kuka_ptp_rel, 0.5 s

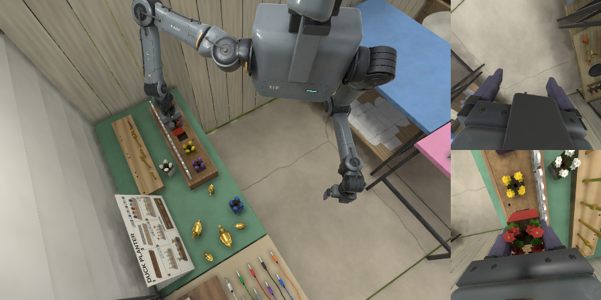R joints 57 118 -117 121 -32 -11 -135, 74 -545 1020, 0 1 -100, 60 -80 -1, 56. L joints -21 -5 13 108 -8 -87 -5, 300 300 897, 0 0 -100, 0 -100 0, 94. Torso joints 643. Base. Camera 731 -94 2117, -45 -13 -89, -17 98 -6

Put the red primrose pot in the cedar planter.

R: PTP_REL {A1 -6.63, A2 -17.10, A3 -14.35, A4 -13.10, A5 23.08, A6 0.92, A7 0.35}
R: GRIP(46.2)
L: PTP_REL {A1 -0.10, A2 0.06, A3 -0.07, A4 -0.33, A5 0.02, A6 0.37, A7 0.06}
SET_torso({t1 2.2})
